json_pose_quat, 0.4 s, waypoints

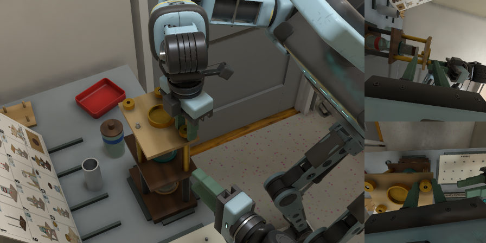R 510 -39 297, 0 0 -100, -20 98 0, 29. L 536 71 265, 24 -97 0, -1 0 100, 36. Camera 793 544 1066, -28 -59 -75, -90 43 -1
{"right": {"position": [0.510, -0.039, 0.297], "rotation": [0.001, 0.101, -0.995, 0.001], "gripper": 0.029}, "left": {"position": [0.536, 0.071, 0.265], "rotation": [0.701, 0.703, 0.083, 0.088], "gripper": 0.036}}

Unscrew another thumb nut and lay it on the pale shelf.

{"right": {"position": [0.512, -0.042, 0.297], "rotation": [0.002, -0.326, -0.945, 0.000], "gripper": 0.040}}
